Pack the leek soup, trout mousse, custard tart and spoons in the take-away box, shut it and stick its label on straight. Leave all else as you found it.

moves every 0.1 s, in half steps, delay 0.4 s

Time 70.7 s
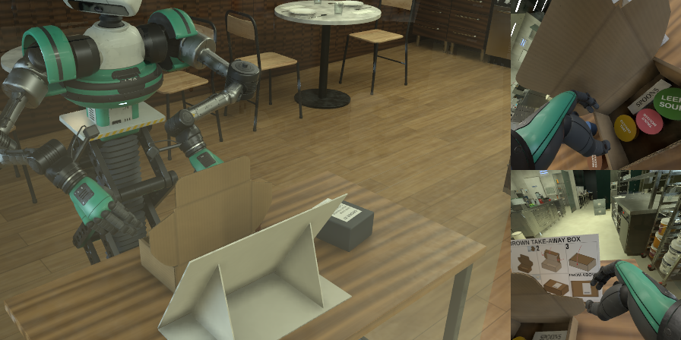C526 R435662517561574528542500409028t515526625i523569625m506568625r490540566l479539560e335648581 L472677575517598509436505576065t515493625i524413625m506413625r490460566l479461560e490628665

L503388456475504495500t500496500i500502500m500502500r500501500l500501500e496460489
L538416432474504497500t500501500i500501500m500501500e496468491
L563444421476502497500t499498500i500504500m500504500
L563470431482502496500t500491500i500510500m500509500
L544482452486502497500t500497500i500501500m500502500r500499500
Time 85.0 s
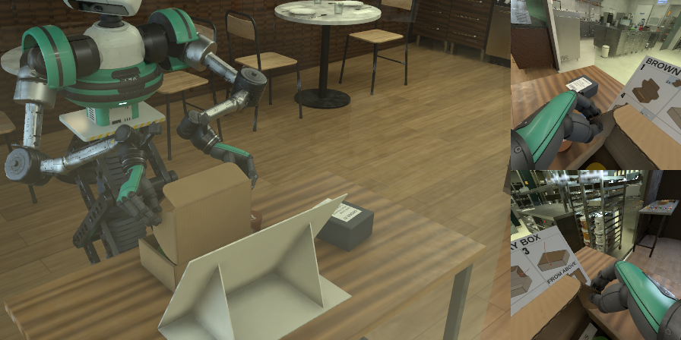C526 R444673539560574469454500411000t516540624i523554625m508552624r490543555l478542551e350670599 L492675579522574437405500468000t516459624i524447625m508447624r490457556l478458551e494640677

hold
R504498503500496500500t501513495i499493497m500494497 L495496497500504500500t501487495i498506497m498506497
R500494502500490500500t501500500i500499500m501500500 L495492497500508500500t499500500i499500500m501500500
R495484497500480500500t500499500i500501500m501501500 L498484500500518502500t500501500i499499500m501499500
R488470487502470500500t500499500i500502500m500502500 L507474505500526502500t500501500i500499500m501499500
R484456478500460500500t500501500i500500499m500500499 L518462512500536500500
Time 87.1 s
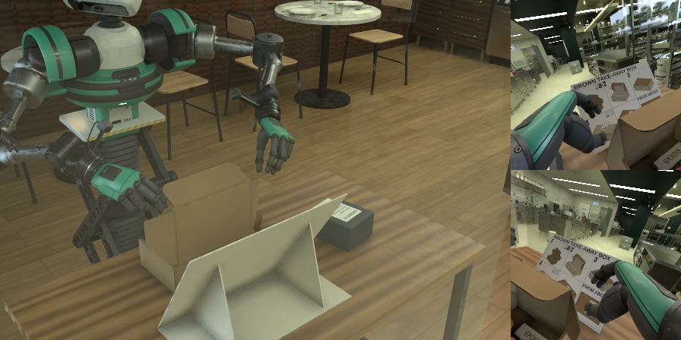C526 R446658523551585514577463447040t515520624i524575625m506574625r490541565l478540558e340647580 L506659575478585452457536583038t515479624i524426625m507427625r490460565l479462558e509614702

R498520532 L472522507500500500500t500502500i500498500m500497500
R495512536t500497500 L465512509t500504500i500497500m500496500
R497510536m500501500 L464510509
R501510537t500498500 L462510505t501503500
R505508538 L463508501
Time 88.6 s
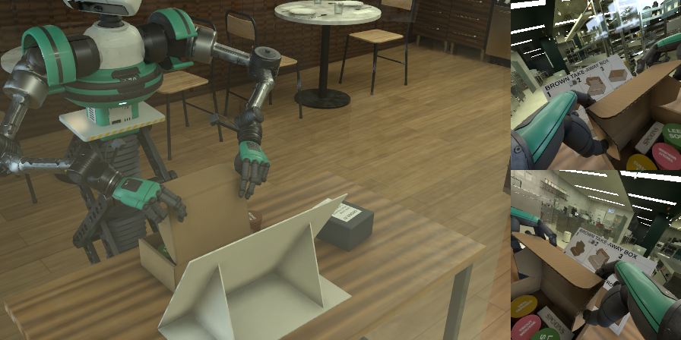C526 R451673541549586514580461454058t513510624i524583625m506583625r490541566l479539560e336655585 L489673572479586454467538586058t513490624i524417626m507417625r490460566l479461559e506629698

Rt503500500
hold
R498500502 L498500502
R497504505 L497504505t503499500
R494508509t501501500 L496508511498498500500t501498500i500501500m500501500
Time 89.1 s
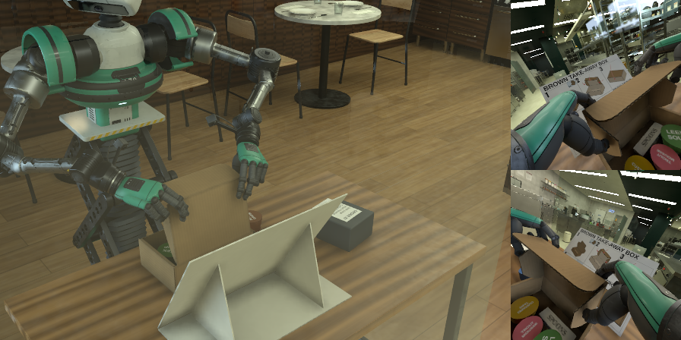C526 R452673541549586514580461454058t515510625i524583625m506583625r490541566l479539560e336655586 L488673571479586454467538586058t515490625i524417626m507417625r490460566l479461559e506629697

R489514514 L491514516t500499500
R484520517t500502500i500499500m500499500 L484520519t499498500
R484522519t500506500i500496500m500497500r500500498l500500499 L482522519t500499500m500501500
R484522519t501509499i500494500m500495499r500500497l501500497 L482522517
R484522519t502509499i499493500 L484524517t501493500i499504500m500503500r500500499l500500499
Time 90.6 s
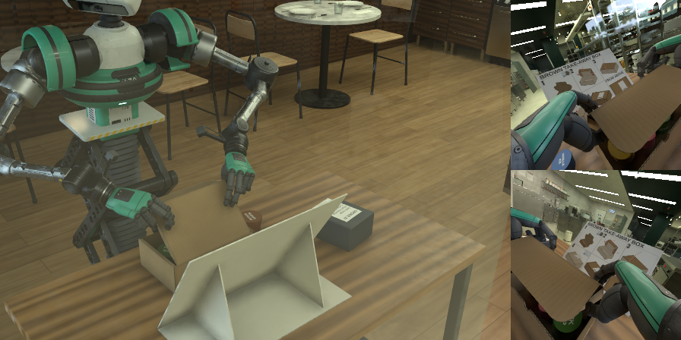C526 R443685551550586514580461454037t514522624i524575625m507573624r490540560l479539554e324657592 L480686582479585452467539586032t514472623i523424625m506426624r491460562l479460555e504640707

Ri500499500
Rt503500500 L498502500
Lt503500500
R498502502 L500504502m500501499
R492508500t504500500 L500510508i500500499
R485516501 L499518514
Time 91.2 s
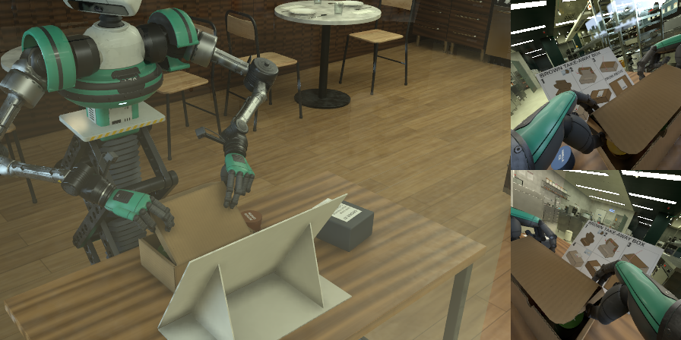C526 R442686552550586514580461454041t513520624i524577625m507576624r490540562l479539555e323657593 L480687583479586453466539586041t513477623i523420626m506423625r491460563l479461557e504640707

R481520502 L500520518t503501501m499502500
R479520502 L500522518
R479520502i499498499 L502522519502502500500m499504500
R482516498t502500500i499500499 L505514517t502502500i500498501m499502500
R491502496i500501500 L516492511
R494486489t501496500i500505500m499501499 L523468507t502503499i500497500m499501499
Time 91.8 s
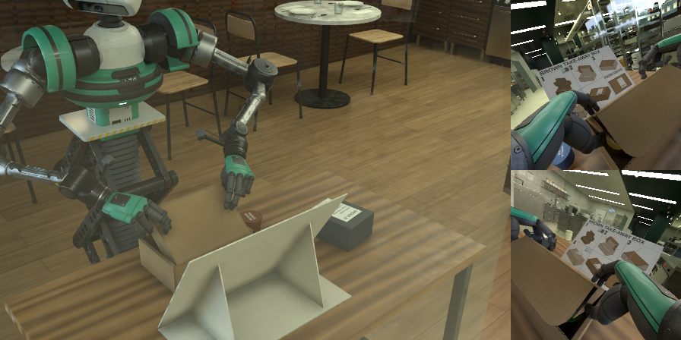C526 R439689552550586514580461454044t515519624i524578625m507577625r490540562l479539555e320656594 L480690585479586453467539586044t514479624i524420625m507420624r491460563l479461557e503642710

R496472479t499497500m499502499 L528450504t500507500m500498500r500500501l500500502
R501472465500496508500t498497500i500503500 L524440503t499507501m501496501r500500502
R516488448504480523500t498493500i500505500m500506500r500500502l500500502 L520428502t498508501i500498500m501495501
R535502436505468536500t499495501i500502501m500504501 L516422499504496501500t499505500r500500502l500500501
R546510434506462540500t500490501i500507501m500508502 L512428490517486497500t499505500i500497500m500496500e515444478
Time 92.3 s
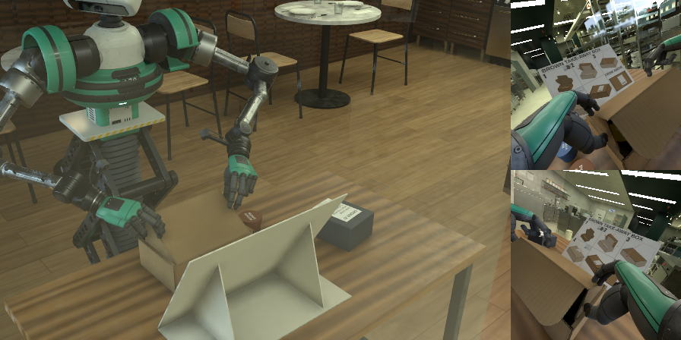C526 R436690551550586514580461454047t517517624i523579625m506579624r490540562l479539555e319655594 L483688588479586454467539586047t517481624i524417626m505421624r491460563l479461557e505637713

R547516438506462540500t500498500i500500501m500501501r500500502l500500502 L502436482529480496500t500502500i500499500m500498500
R542524451505468534500t500494500i500505500m500505500 L488442469542474494500t500505500i500496500m500496500l501500501
R535532466503476527500t500494500i500505500m500506500r500500502 L475452460548470493500t500503500i500498500
R526544485501486516500l501500501 L450470443546470493500t500504500i500497500m500496500
R518550500 L431490429540472492500i500498500
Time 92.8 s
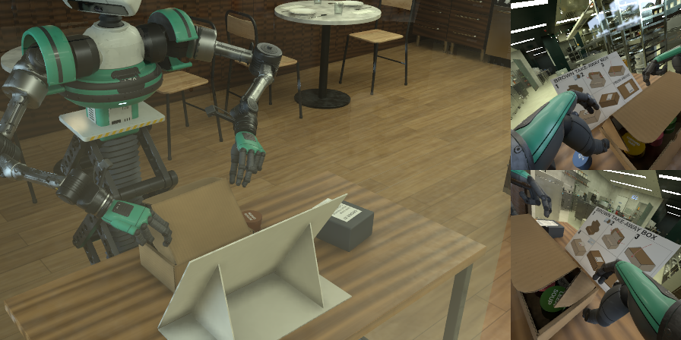C526 R442690537523594526595484473063t515508625i523587626m506586625r491540564l478539557e347651581 L488671588482589458462533587062t515491625i524414625m506415625r491460566l478461559e509625710

R513552507 L416504422538476491500t500502500i500497500m500498500e426476340
R509546508 L413508423534478493500i500498500e409478353
R504534511 L409514433522486494500e411490386
R500520512 L411522445507494497500e424504420
R500508512 L428530471
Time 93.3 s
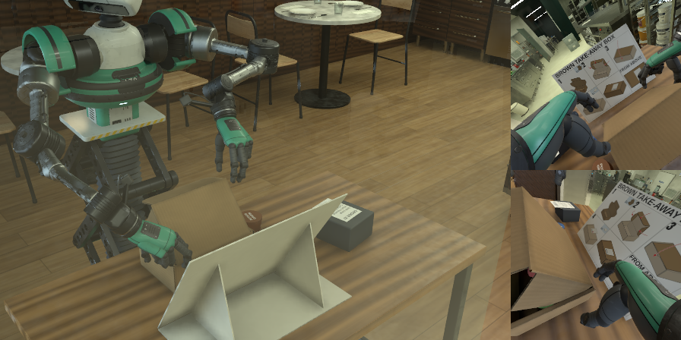C526 R449699532503595531599500488075t515502625i523592626m506592625r491540566l479539559e368645579 L478664576494599492443503582071t515496625i524411625m506410625r491460566l479461560e500616675

R498504508 L448532496
L467532512
L478534516
L484534517
L487534516
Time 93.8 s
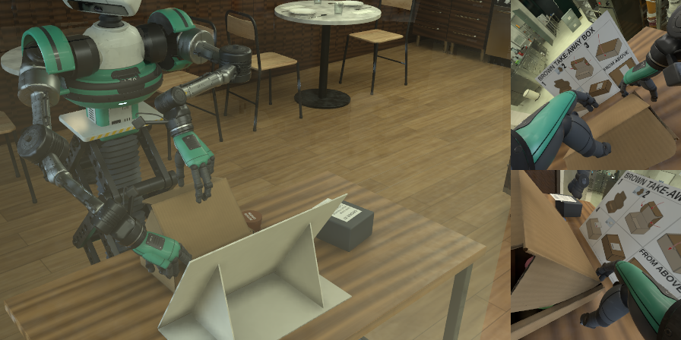C526 R450706535504595530599500488076t515502625i523592626m506592625r491540566l479539559e367648581 L457669564497600504436495576072t515497625i524409625m506409625r491460566l479461560e484617657

L489532512496500497500t500501500
L496530507491500492500i500503500m500502500
L497526505484500487500t500495500m500503500
L497526504479500482500t500492500i500503500m500504500r499500498l500500498e502506502
L497522504474500476500t500492500i500502500m500503500r500500497e502502502
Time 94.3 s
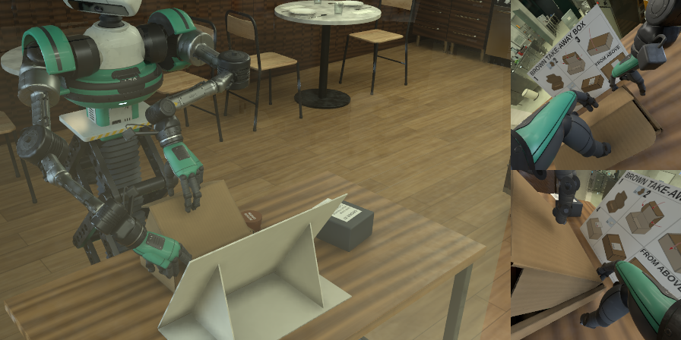C526 R450706535504595530599500488076t515502625i523592626m506592625r491540566l479539559e367648581 L452677567497600503436495577072t515497625i524409625m506409625r491460566l479461560e484621658

L500520502471500474500t500492500i500503500m500504500r500500497l500500497
L497522504469500473500t500493500i500504500m500504500r500499498
L497526505470500476500t500493500i500504500m500504500
L495528507474500478500t500493500i500504500m500504500
L494530509477500481500t501493500i500504500m500504500r500500499
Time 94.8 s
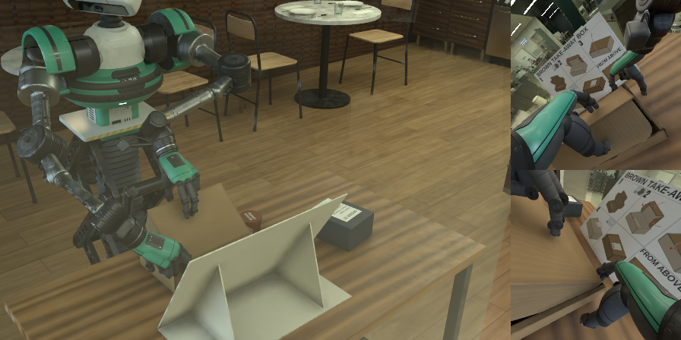C526 R450706535504595530599500488076t515502625i523592626m506592625r491540566l479539559e367648581 L452683568511598487437517576064t515492624i524413625m506414625r490460564l479461558e484623659

Ri501499500 L492530509483500484500i500504500m500504500l500500499
L492528509490500490500t500494500i500503500r500500499
L494518509502498502500t500497500i500501500m500501500r500500501l500499500e495504497
L495510507514498513500t500501500i500499500m500499500r500500502l500500502
L497504505524500521500t500506500i500496500m500496500
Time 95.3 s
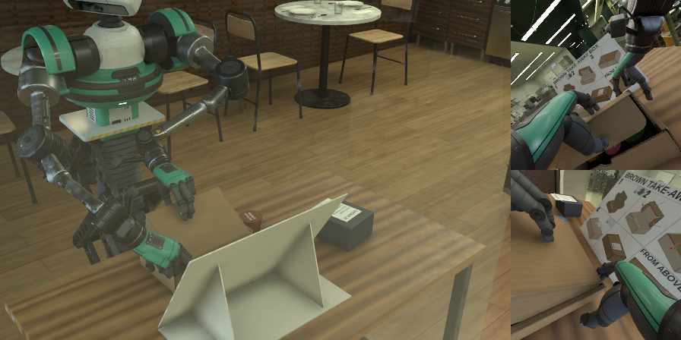C526 R450706535504595530599500488076t515502625i523592626m506592625r491540566l479539559e367648581 L451689569529589465443545569052t515486624i524419625m506420625r490459562l479461556e482629658

L497504505530500524500t500503500i500499500m500499500r500500502
Ri500500499 L497504505531500527500t500506500i500495500m500496500r500500502l500500502
L497506505531500527500t500503500i500497500
L497508505531500527500t500505500i500494500m500496500r500500502e504494501
L497510505528500524500i500497500e500494498
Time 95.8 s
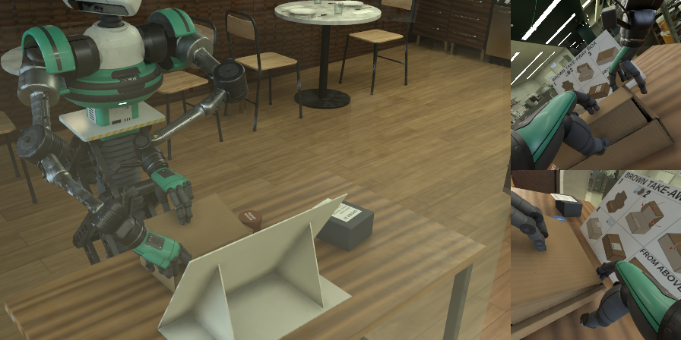C526 R450706535504595530599500488076t515502625i524592626m506592625r491540566l479539559e367648581 L449693571522594473440535572058t515489625i524416625m507416625r490459563l478460557e483629659

Ri500500501 L497508504519500516500i500499500m499499500
L498504502
Lm499502500
Lm499503500
Lm500504500
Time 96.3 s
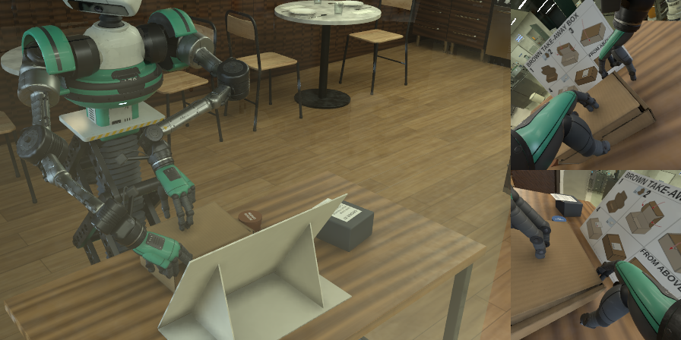C526 R450706535504595530599500488076t515502625i524592625m506592625r491540566l479539559e367648581 L447695573502600498436503577070t515494625i524410626m507409625r490459566l478460559e483628659

L500506502m500505501
L500510502
L500514502m500505501
L500514502m500504500
L498514502m500504500
L498514502
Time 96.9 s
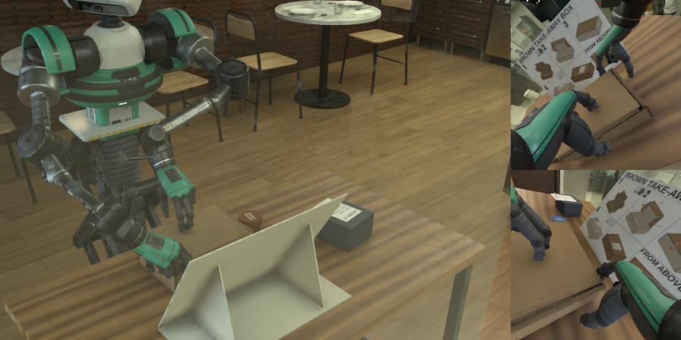C526 R450706535504595530599500488076t515502625i524592626m506592625r491540566l479539559e367648581 L447695574500600500436500577070t515495625i524411626m506409625r490459566l478460559e483628659

L498516502
L499516504m500503500
L500500500500500500500
L500498500
L500498500502500502500m500502500
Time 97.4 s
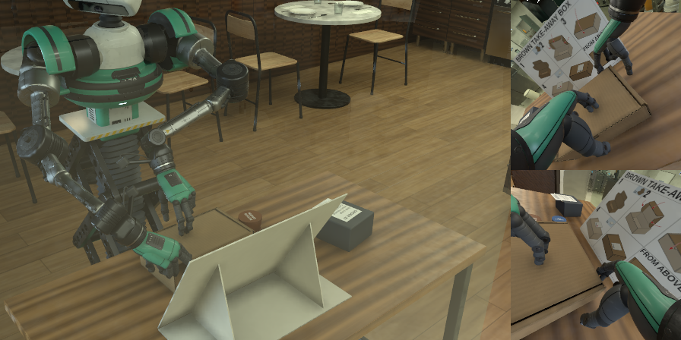C526 R450706535504595530599500488076t515502625i524592626m506592625r491540566l479539559e367648581 L447698574501600500436501577068t515495625i524411626m506412625r490459566l478460559e483630659

Lm500498500
L498500502
Lm500498500
hold
R501496496 L500476500m500498501
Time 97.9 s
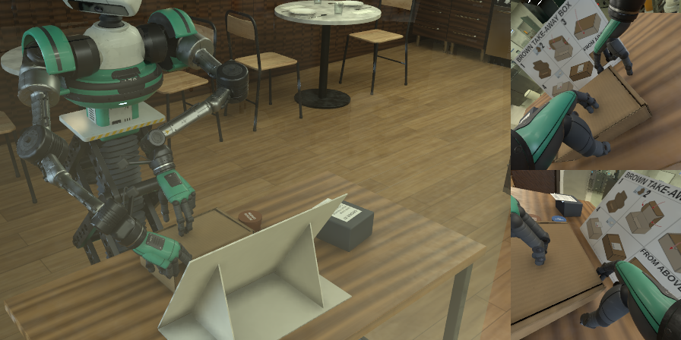C526 R450706535504595530599500488076t515502625i524592626m506592625r491540566l479539559e367648581 L447698574501600499436501577067t515495625i524411626m506414625r490459566l478460559e483630659

R502490492 L500442500
R496464487 L500416500m500499500
R487436483m500499500 L500410500e513456498
R481408482t500505500i500494500m500494500 L498434500
R482398488t500511500i500489500m500488500 L498468500m500501500
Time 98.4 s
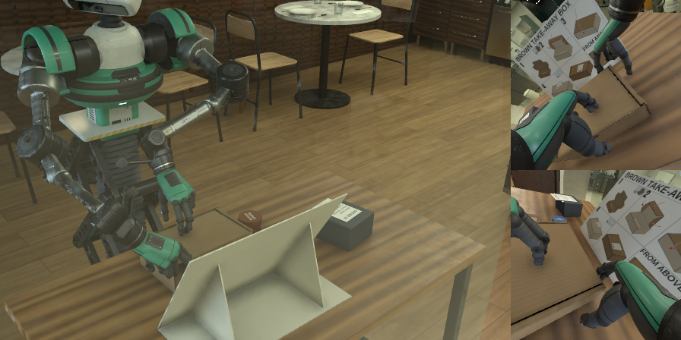C526 R450706535504595530599500488076t515502625i524592626m506592625r491540566l479539559e368647580 L447695574500600500436500577069t515495625i524411626m506411626r490459566l478460559e484628659

R487408493i500489500m500488500
R495434497t500510500i500489500m500488500
R500464500t500510500i500488500m500488500
Rt500509500i500488500m500488500
R500496500t500509500i500487500m500487500
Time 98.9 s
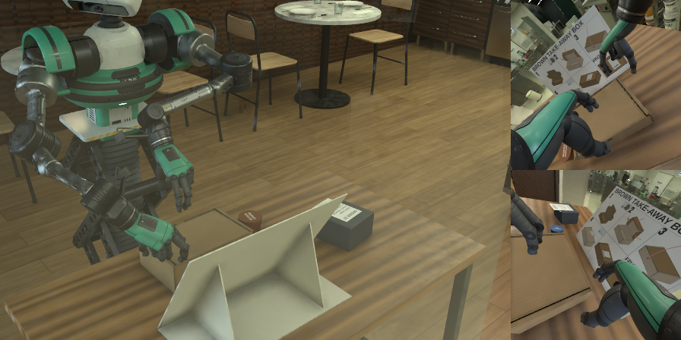C526 R447689531504595530599500488066t515506625i524587626m506587626r491540566l479539559e363643577 L446680574500600499436501577069t515495625i524411626m506411625r490459566l478460559e485622659

Rt500510500i500494500m500494500
Rt500511500i500493500m500494500
Rt500505499i499496499m500496499
Ri500498500m500499500
R502500502t500501500i500499500m500499500 L502498502
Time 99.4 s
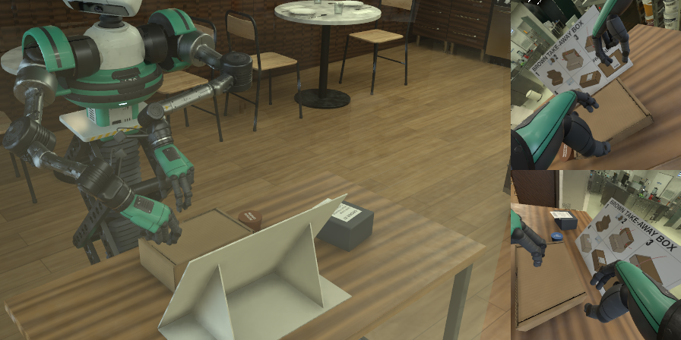C526 R446680531504595530599500488029t515522625i524566626m506565626r491540566l479539559e362641576 L447680574500600500436500577069t515495625i524411626m506412625r490459566l478460559e485622659

Rt501510498i499495499m500496499r500500499l500500499
Rt500502500i500499500m500499500r499500500l500500501
Rt500501500m500501500
Rr500500501l500500501
L504500501502504498500t500501500
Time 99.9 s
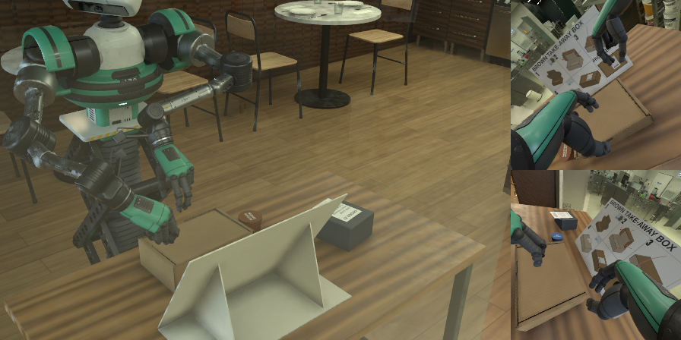C526 R447680531504595530599500488017t515530624i524562626m506562626r491540566l479539559e362641576 L447680574500600500436500577069t515495625i524411626m506412625r490459566l478460559e486622659

L517498505505514495500t501497500i500502500m500503500r500500499
L534498513510526490500t500498500i500503500m500502500r500501500
L559496522518546483500t501496500m500503500
L576496527523562478500t500501500i500501500m500501500e544470546
L585496531526570475500t500500499e545464550
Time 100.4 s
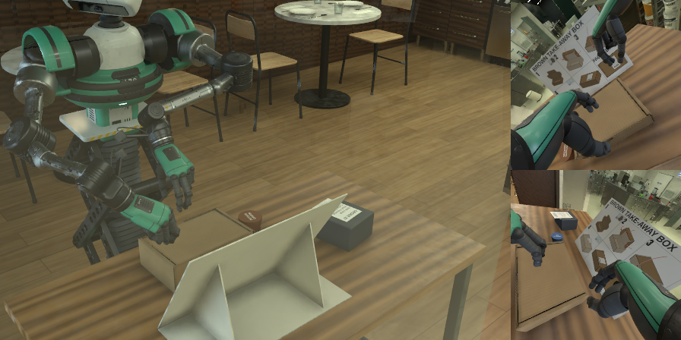C526 R447680531504595530599500488014t515533624i524561626m506562625r490540566l479539560e362641576 L447680574501600501437500578069t515495625i524411626m506412625r490459566l478460559e486622660

L585496533526570475500t500492500i500505500m500505499r500499498l501500499e541466551
R500500500 L585498535526570475500t500498500i500503500m500503500r500499500l501501500e535472548
L583496533526570475500t500496500i500504500m500504500
L583498535526570475500t500493500i500503500m500503500r499500500
L585496535526570475500t500501500i500501500m500501500
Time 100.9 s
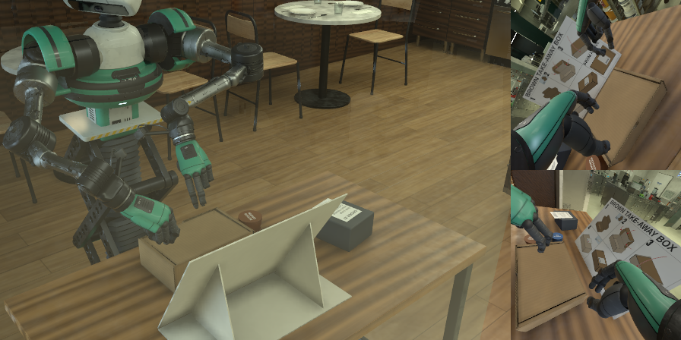C526 R447680531504595530599500488014t515533624i524561626m506562625r490540566l479539560e362641576 L465679581522597512479492597064t515493624i524414626m506415625r490460566l478460559e497614671

L587496536526570473500t500501500i500501500r500501500
L587498536526570473500t500493499i500505499m500505499r500500499l500499499
L586498538528570473500t500497500i500503500m500503500r500500501l500500501e515484538
L586498540527570475500t500495500i500503500m500503500r500499500l500499500e513486535
L588496538526570475500t500501500i500500501m500499500r500500501l500500501e512490533
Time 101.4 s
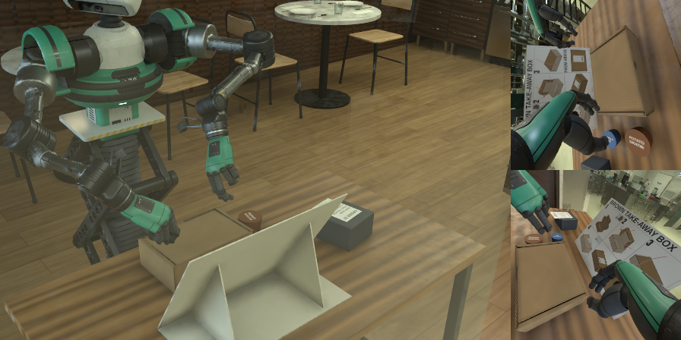C526 R447680531504595530599500488014t515533624i524561626m506562625r490540566l479539560e362641576 L488678589551585510534469589052t515487625i524419626m506420625r490460566l479461559e503609682

L588498538526570475500t500499500i500501500m501500500e511492537
L590496538526570473500t500491499i499505500m500504500r500500499l500500499e509494535
L588498540528572473500t500497500i500504500m500503501r500500499l501500500e508494532
L590498540528572473500t500497500i500504500m500504500r500501500e507494528
L590496538526570473500t500497500i500503500r500500501
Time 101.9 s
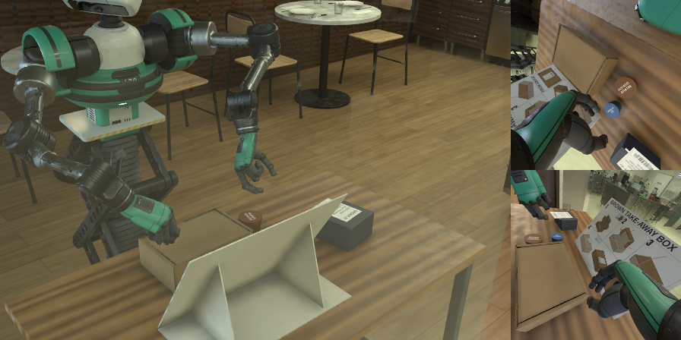C526 R447680531504595530599500488014t515533624i524561626m506562625r490540566l479539560e362641576 L511677598570571489566441546045t515483624i524422626m506423625r490460566l479461559e507606692

L592496539526570473500t500501500i500501500m500501500
L584496537526566475500t500501500i500501500
L565498529520550482500t500493499i500505499m500504499r500500499l500500499
L541498518513532488500t500498500i500502500m500503500r500500499l499500500
L519498508505516493500t500494499i500503499m500503499l500500499
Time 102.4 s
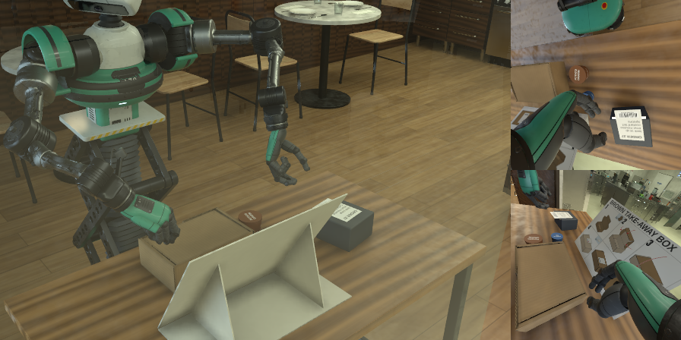C526 R447680531504595530599500488014t515533624i524561626m506562625r490540566l479539560e362640576 L533676606570559459561421489034t515477624i523428626m506427625r490460566l479461560e509606700

Lt500503501i500499501m500499501l500500501
Lt500502500i500499500m500501500r500500501
hold
Lt500501500m500501500
L500500500
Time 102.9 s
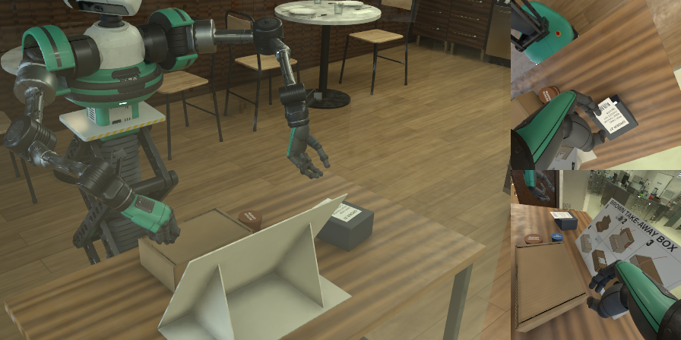C526 R447680531504595530599500488014t515533624i524561626m506562625r490540566l479539560e362641576 L545676611561557445542418462027t515473624i523432625m506430625r490460565l479461559e509606704

L498504498
L496518497502500500500
L495538497
L493562496502498500500e498518481
L490578498e498526481
L490582500500498500500e496528477
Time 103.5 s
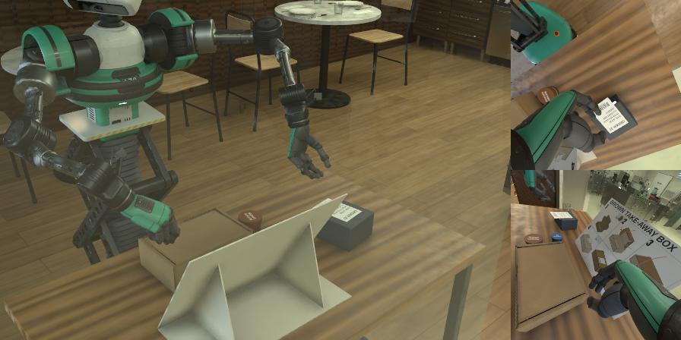C526 R447680531504595530599500488014t515533624i524561626m506562625r490540566l479539560e362640576 L545677611561557445543418462031t515476624i524430625m506430625r490460566l479461560e509607703

L492576498
L499562496t500495499i500502499m500502499r500500498l500500499
L505548495t500498500i500502500m500502500r500500499
L515524489t500497500i500501500
L517508485t500502501i500498501m500499501r500500501l501500500
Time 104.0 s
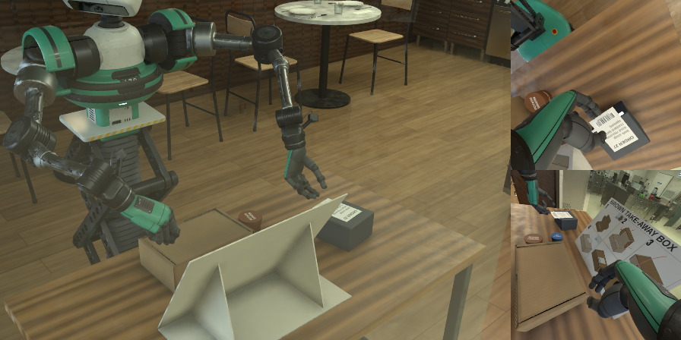C526 R447680531504595530599500488014t515533624i524561626m506562625r490540566l479539560e362640576 L543695610562558447543418462031t515476624i524430625m506430625r490460566l479461560e508613697

L515500487t500501500i500499500m500501500
L510500492t500495499i500503500m500503499r500500499l501500499
Lt500499500i501500500m500501500r500499500l500500501
Lt500496500i500501500m500501500r500500499l500500499
Lt500502501r500500501l500500501
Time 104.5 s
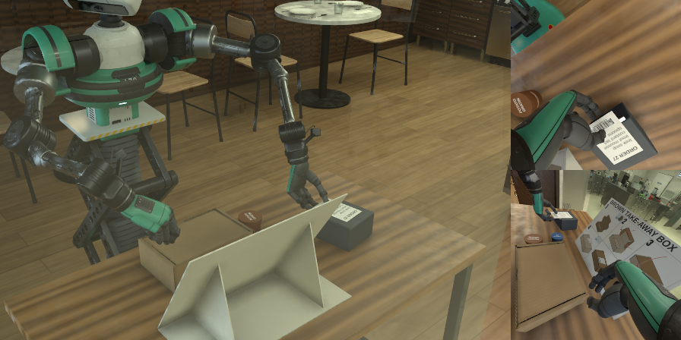C526 R447680531504595530599500488014t515533624i524561626m506562625r490540566l479539560e362640576 L546702607562558447543418462028t515474624i524431625m506432625r490460566l479461559e507617693

Lt500497500i500505500m500505500
Lt500496500
Li500504500m500505500
Lt500496500i500505500m500505500
Lt500497500i500505500m500505500
Lt500497500i500505500m500505500
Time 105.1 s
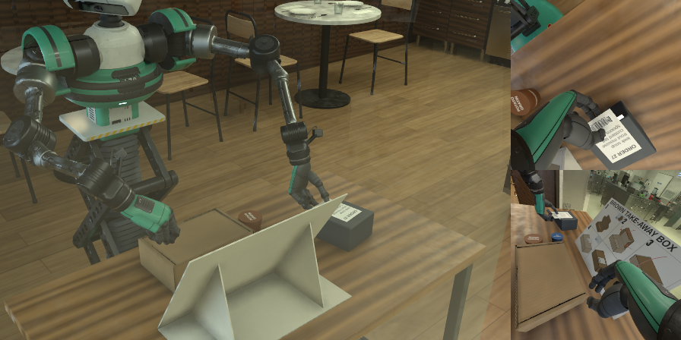C526 R447680531504595530599500488014t515533624i524561626m506562625r490540566l479539560e362640576 L547702607562558447543418462020t515471624i524434625m506436625r490460566l479461560e507618692

Lt500496500i500505500m500505500
Lt500496500i500505500m500505500
Lt500501500i500505500m500505500
Li500505500
Lt500496499i499501499m500501499
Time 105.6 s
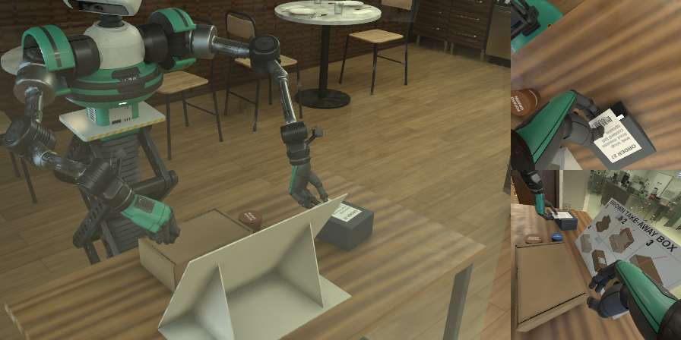C526 R447680531504595530599500488014t515533624i524561626m506562625r490540566l479539560e362640576 L547702607562558447543418462008t515465624i524442625m506444625r490460566l479461560e507618692

Lt501489497i499502498m500502498r500500498l500500498
Lt501488497i499502498m500502498r500500497
Lt501489497i499503499m499504498l501500497
Lt501489497i499504499m499505498r500500497
Lt501488496m499506497r500500497l501499497
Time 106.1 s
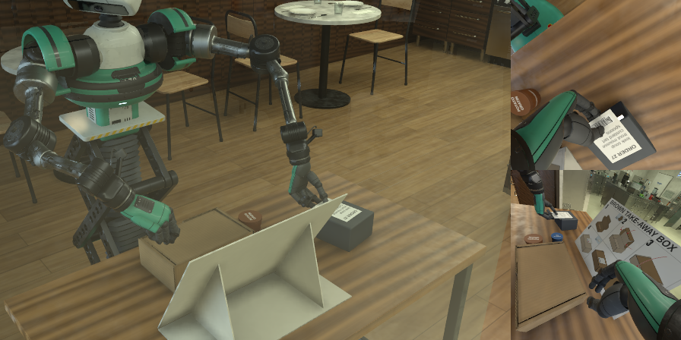C526 R447680531504595530599500488014t515533624i524561626m506562625r490540566l479539560e362640576 L547702607562558447543418462002t515465624i524447625m506449625r490460566l479461560e507618692

Lt501487495i499505498r500500497
R497498504498494498500 L498498500t501486495r500500497l500500498
R493498507495484495500 L498492500m500506497r500500497l500500498
R487496514489468492500 L498478502i499503499l500500498
R484494521484452487500 L495464503r500499498l500499498
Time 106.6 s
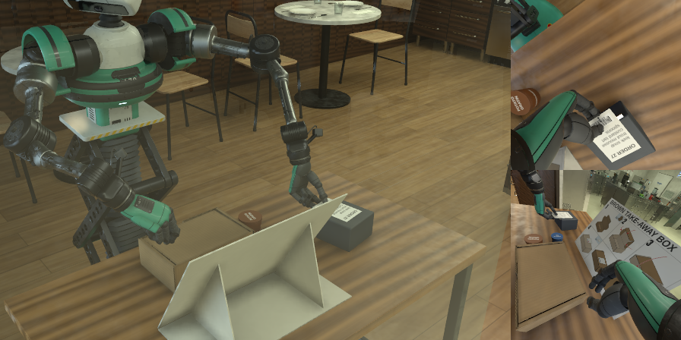C526 R447680531504595530599500488014t515533624i524561626m506562625r490540566l479539560e362640576 L547702607562557447543418462000t515462624i523448624m506449625r490460561l479460556e507618692

R482492527481444484500 L493442507m499506497l500499498
R482492527481442484500 L491422506e507460524
R482492527481440484500 L487414505i499505498r499499499l500499499e506454522
R483492525481440484500 L481416502
R485494522484450487500 L460424486
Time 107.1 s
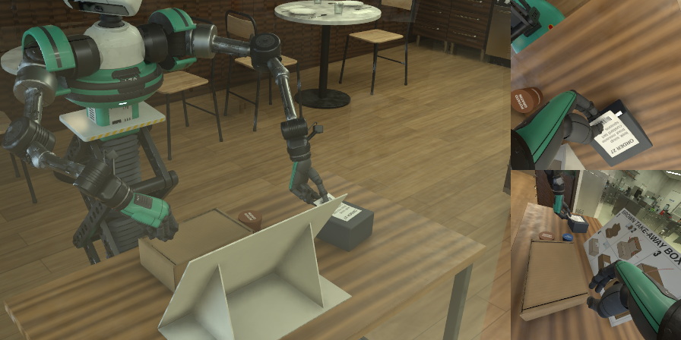C526 R445680533504597524599494509014t515533624i524561626m506562625r490540566l479539560e361641576 L547698607562558447543418462000t515460624i523448624m506450624r491460558l479460553e507616693

R489496516490466490500 L429436467500502502500t500489496r500499499
R492498509495480495500 L404456448500506500500
R495498503 L392476440500506500500e486482450
L387488434500506500500e480486437
L387490434500506500500e475488432
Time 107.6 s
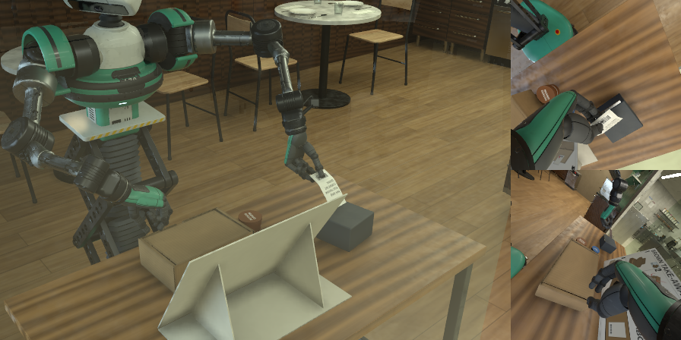C526 R440678539510599510579486559014t515533624i524561626m506562625r490540566l479539560e361641576 L540677606562558446543418462000t515460624i523448624m506450624r490458557l478458551e508605698

L387488434500506500500e469492429
L385488434500506500500e464492427
L385492434500506502500e456496422
L384496436500506500500i500504499r500499499
R500500500 L384502440500506500500
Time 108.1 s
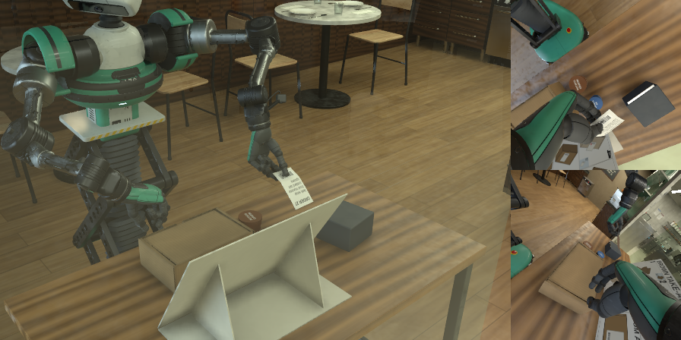C526 R440678540511599509576486564014t515533624i524561626m506562625r490540566l479539560e361641576 L515672592559558443541418460000t515460624i523448624m506450624r490458556l478458551e504602686

L383508442498506500500
L383514444498506502500e435512430
L382516446500506500500e426512432
L401514456500506500500e435516446
L429512469e454522464
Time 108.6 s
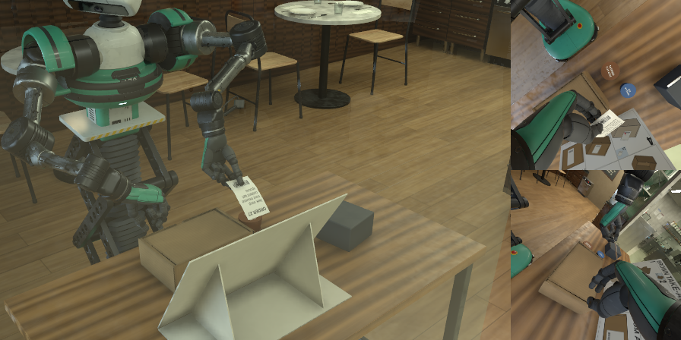C526 R440678540510599509576486564014t515533624i524561626m506562625r490540566l479539560e361641576 L483670575556558441539418457000t515460624i524448625m506450624r490457556l478458551e490603663

L464504485e479522484
L487504495e493518495
Le500508500
L500500500500502500500
L500498500
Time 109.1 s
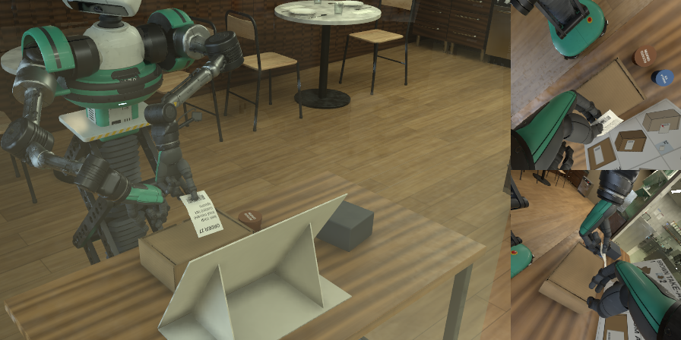C526 R439678540511599509576486564014t515533624i524561626m506562625r490540566l479539560e361641576 L459674564554558439538418456000t515460624i524448625m506450624r490457556l478458551e477606652

hold
hold
hold
L500506500
L500516498e500522500
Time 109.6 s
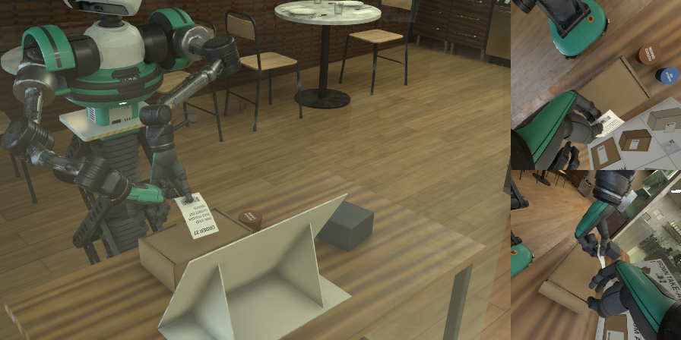C526 R440678540511599509576486564014t515533624i524561626m506562625r490540566l479539560e361641576 L458674563553558438537418456000t515460624i524448625m506450624r490457556l478458551e476608651

L498532498e498540498
L496542497e496548499
L491540502e498546502
L490530508e501540504
L489526514e505538507
